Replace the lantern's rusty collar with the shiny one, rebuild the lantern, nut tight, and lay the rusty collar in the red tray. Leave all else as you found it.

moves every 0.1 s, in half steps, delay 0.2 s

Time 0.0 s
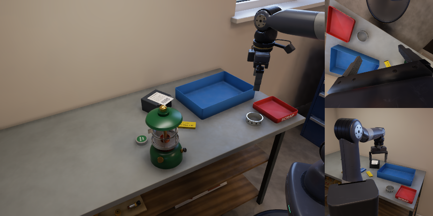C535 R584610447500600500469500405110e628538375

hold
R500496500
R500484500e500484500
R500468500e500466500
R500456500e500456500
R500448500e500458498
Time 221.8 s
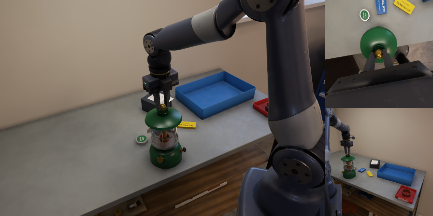C535 R494615419500600501586499551025e550517367

R502502500500592500500
R502502500500604500500
R502502502500608500500
R502502502500610500500
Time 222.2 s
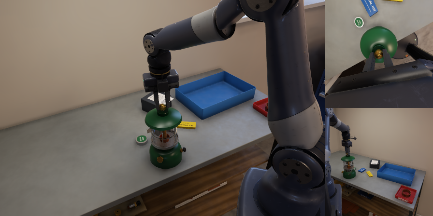C535 R495615419501600500600499500025e550517368

R502502502500608500500
R502502502500610500500
R502502502500610500500
R502502502500608500500
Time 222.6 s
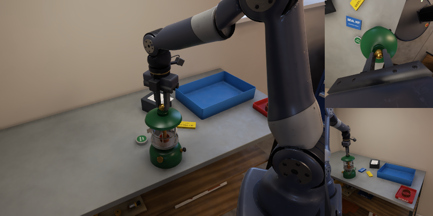C535 R495615419501600500569499428025e549517368

R502502502500606500500
R502502504500608500500
R502502504500608500500
R502502504500608500500
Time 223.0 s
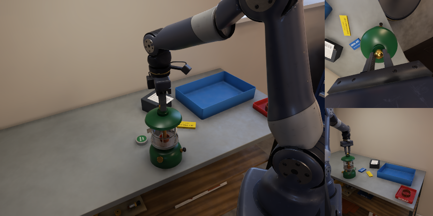C535 R495615419500600499486499401025e549517368

R504502502500608500500
R504502504500608500500
R504502504500608500500
R504502502500606500500
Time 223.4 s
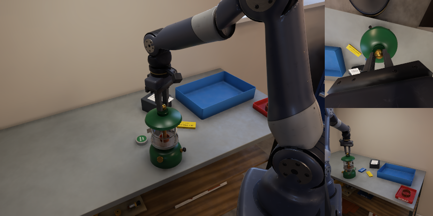C535 R495615419500600499425500434025e550517368

R504502502500608500500
R504502502500608500500
R504502502500608500500
R504502502500608500500
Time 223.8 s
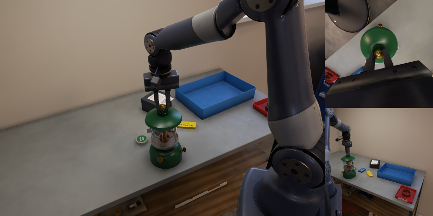C535 R495615419499600499400499507025e550517368

R504502502500608500500
R504502502500606500500
R504502502500610498500
R504502502500608498500
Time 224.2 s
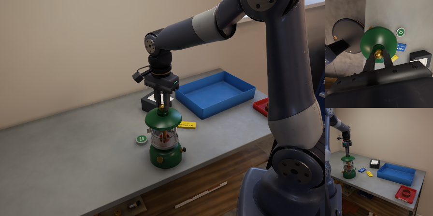C535 R494615419499600500436499577025e550516367

R504502502500610500500
R504502500500606500500
R504502500500602500500
R504502500500564500500
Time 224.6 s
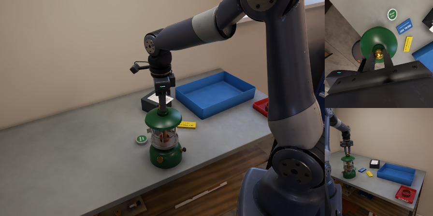C535 R494615419499600501520500598025e550516367

R504502500500522498500
hold
hold
R502498500500500500500
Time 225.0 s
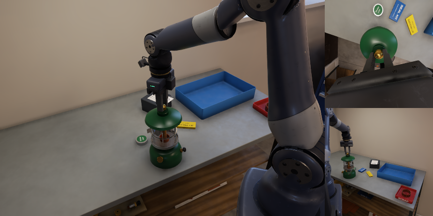C535 R494615419500600501546499589025e550516367

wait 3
R502500500500498500510
R504502500500490500509
R504502500500452500500
R502500500500414500500
R500498500500398500500
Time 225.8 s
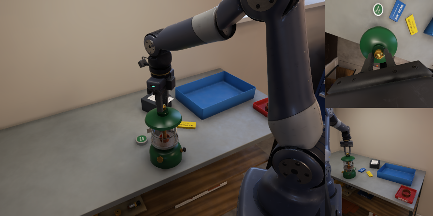C535 R495616419500600501539499592034e550516367

R500498500500392500500
R500498500500390500500
R500500500500392500500
R502500500500392500500
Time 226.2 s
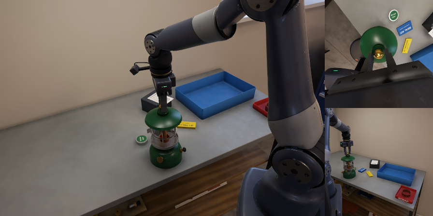C535 R495616419500600500463500593034e550517368

R502500500500392500500
R502498500500392500500
R500500500500392500500
R500500500500392500500
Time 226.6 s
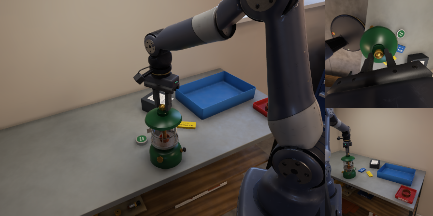C535 R495616419500600500407500537034e550517368

R500500498500392500500
R502498498500392500500
R502498500500392500500
R502500500500394500500
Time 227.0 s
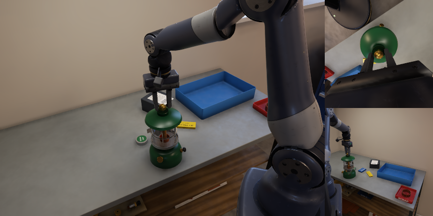C535 R494616419500600500409500458034e550517368

R502500500500392500500
R502500500500392500500
R500498500500390500500
R500498500500390500500
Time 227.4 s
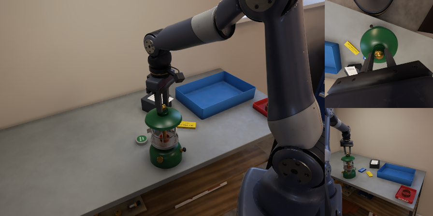C535 R495616419500600499467500406034e550517368

R502500500500392500500
R502500500500392500500
R502500500500394500500
R500498500500392500500
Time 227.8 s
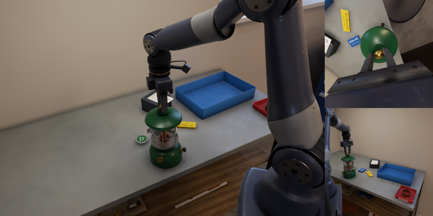C535 R495616419501600500547499412034e549517368

R500498500500390500500
R500500500500390502500
R502500500500394502500
R502498500500390500500
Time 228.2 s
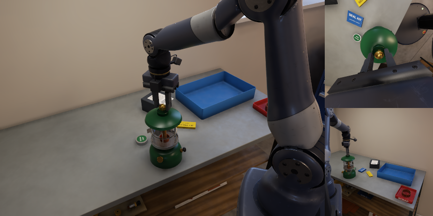C535 R494616419501600500599499483034e549517368

R500498500502400500485
R500500500500434500500
R502500500500482500500
R502500500500538500500
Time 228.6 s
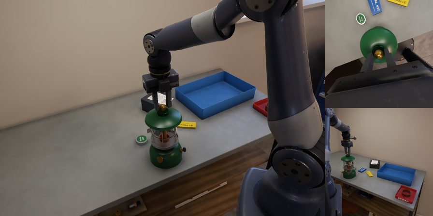C535 R494615419500600500587499549026e549517368

R502500500500586500500
R502500500500604500500
R502500500500610500500
R500500498500610500500
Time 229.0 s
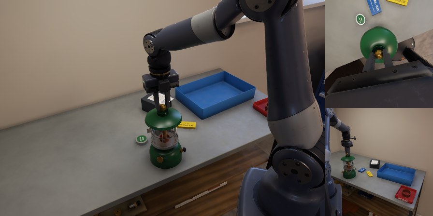C535 R495616419501600500599499511025e549517368

R500500498500610500500
R500500500500608500500
R500500500500608500500
R500500500500608500500
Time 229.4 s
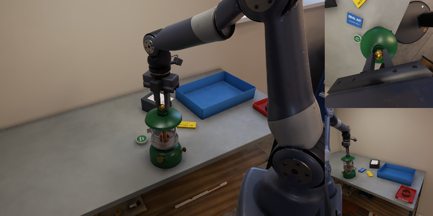C535 R495616419501600500575499434025e549517368

R498500500500608500500
R498500500500608500500
R498500500500610502500
R498500500500610502500
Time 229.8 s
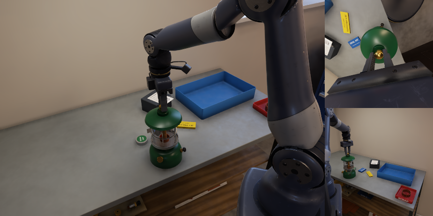C535 R495616419501600499505499400025e549517368

R498500502500608500500
R498500502500610500500
R498500502502608502500
R500500502502608502500
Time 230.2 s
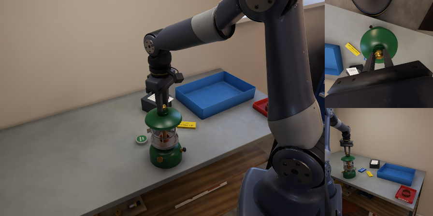C535 R495616419501600499422500437025e549517368

R500500502500608500500
R500500502500610500500
R500500504500608500500
R500500504500610500500
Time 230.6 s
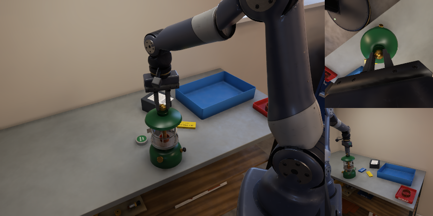C535 R495616419500600499400500503025e550517368

R500500502502608500500
R502500502502610500500
R502500502500608500500
R502500502500610500500
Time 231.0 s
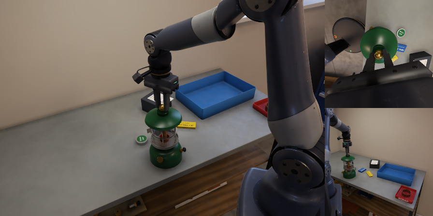C535 R494616419500600500434500575025e550517368

R502500502500610500500
R502500502500608500500
R502500502500600500500
R502500502500564500500
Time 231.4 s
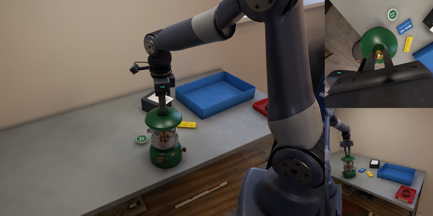C535 R494616419499600500520500598025e550517368

R502500500500522498500
hold
R502500500500500500500
R502500500500498500510
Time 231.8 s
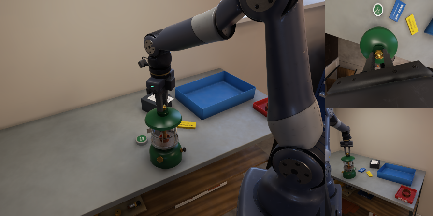C535 R494616419500600500547500588025e549517368

R502500500500498500509
R502500500500488500500
R502498500500452500500
R500498500500414500500
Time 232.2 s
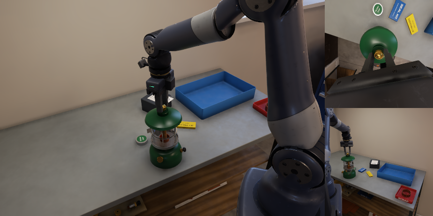C535 R494616419500600500545500589034e549517368

R500498500500396502500
R502500500500390502500
R502500500500392500500
R500500500500390500500
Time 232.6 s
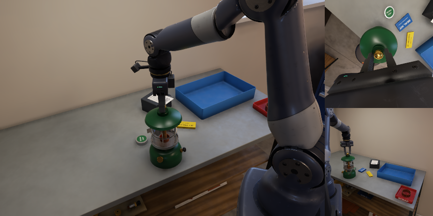C535 R494616419499600500474500596034e550517368

R500498500500392500500
R502498500500394500500
R502498498500392500500
R502500498500390500500
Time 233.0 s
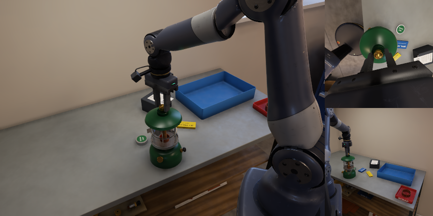C535 R494616419500600500417500556034e549517368

R502500500500390500500
R502500500500390500500
R500498500500394502500
R500498500500392500500
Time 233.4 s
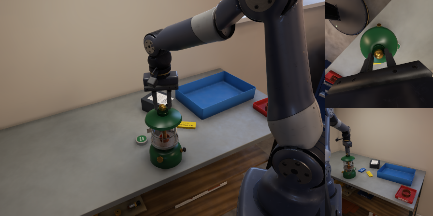C535 R494616419500600500403500477034e549517368

R502498500500390500500
R502500498500392500500
R502500500500394500500
R502500500500392500500
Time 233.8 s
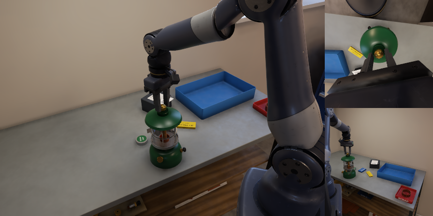C535 R494616419500600499459500409034e549517368

R502498500500390500500
R502498500500392500500
R500498500500392500500
R500500500500392500500
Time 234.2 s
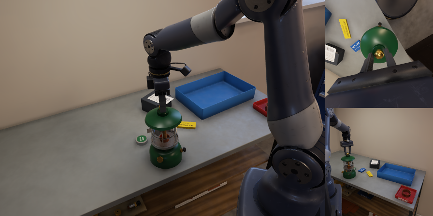C535 R495616419501600500538499408034e549517368

R500500500500390500500
R502500500500392502500
R502498500500392502500
R502498500500392500500
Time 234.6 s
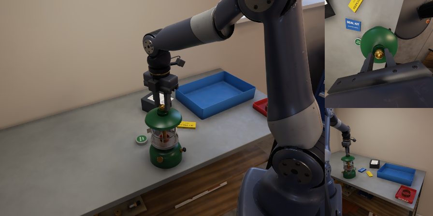C535 R494616419501600500589499455034e549517368

R500498500502392500500
R500500500500400500484
R502500498500436500500
R502500500500480500500
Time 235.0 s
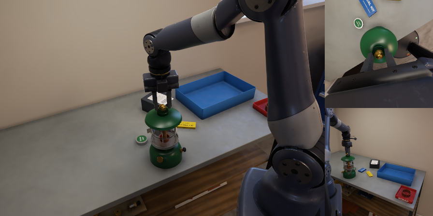C535 R494615419500600501594499533034e549517368

R502498500500538500500
R502498500500586500500
R502498500500606500500
R502498500500608500504
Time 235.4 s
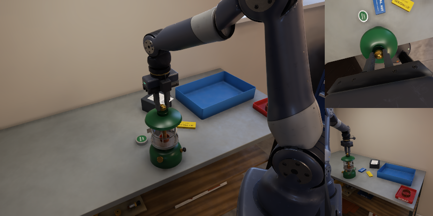C535 R494616419501600500595499530025e549517368

R500498500500608500500
R500498498500610500500
R500498498500610500500
R500498500500608500500
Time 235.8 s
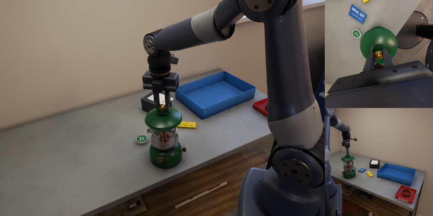C535 R495616419501600500587499451025e549517368

R500498500500608500500
R500498500500610500500
R498498500500610500500
R498498500500610500500
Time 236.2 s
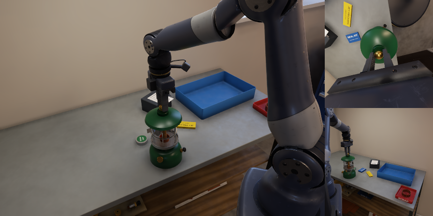C535 R495616419501600500515499401025e549517368

R498498500500608502500
R498498502500608502500
R498498502500610502500
R500498502500610500500
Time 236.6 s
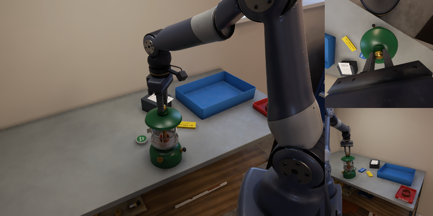C535 R495616419500600499438500422025e549517368

R500498502500608500500
R500498502502610500500
R500498502502608500500
R500498502502608500500
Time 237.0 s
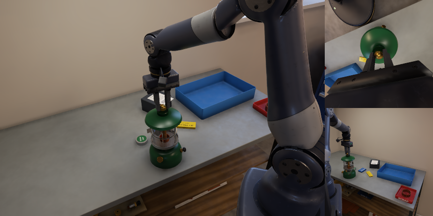C535 R495616419500600499402500483025e549517368

R500498504500608500500
R500498502500610500500
R502498502500610500500
R502498502502608500500
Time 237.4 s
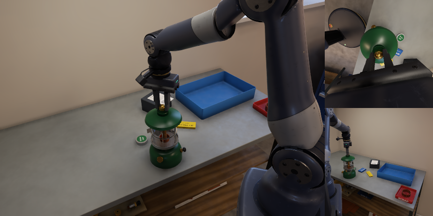C535 R494616419500600499420500560025e549517368

R502498502502608500500
R502498502500610500500
R502498502500608500500
R502498502500604500500
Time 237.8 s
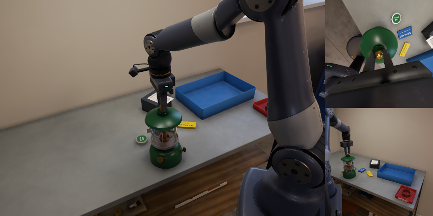C535 R494616419500600500489500599025e550517368

R502498500500562500500
R502498500500522500500
hold
hold
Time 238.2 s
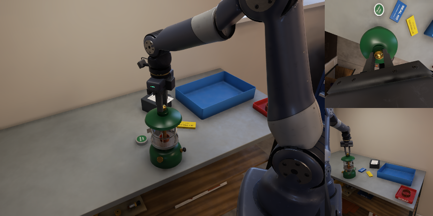C535 R494616419500600500547500589025e550517368

R502498500500498500510
R502498500500488500509
R502500500500452500500
R502500500500414500500
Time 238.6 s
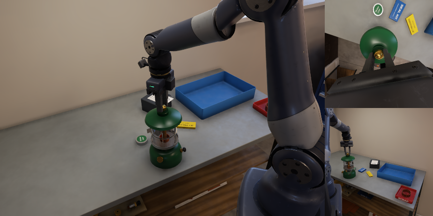C535 R494616419500600500543500590035e550517368

R502500500500396500500
R500498500500392500500
R500498500500390500500
R502500500500390500500
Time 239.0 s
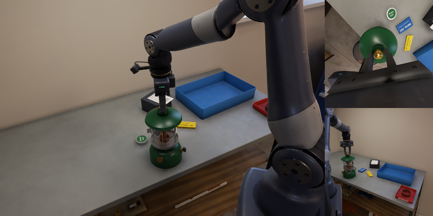C535 R494616419500600500464500593034e550517368

R502500500500392500500
R502500500500394500500
R500500500500390500500
R502500498500392500500
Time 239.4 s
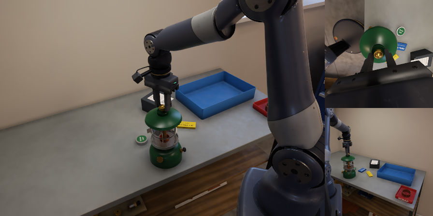C535 R494616419500600500411500546034e549517368

R502498498500392500500
R502498500500394500500
R500498500500392500500
R502500500500390500500
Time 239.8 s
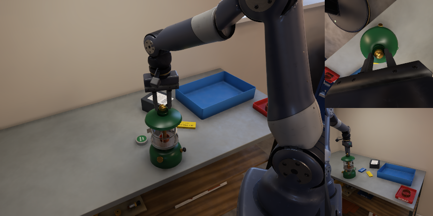C535 R495616419500600500409500459034e549517368

R502500500500390500500
R502500500500390500500
R500498500500392500500
R502498500500392500500
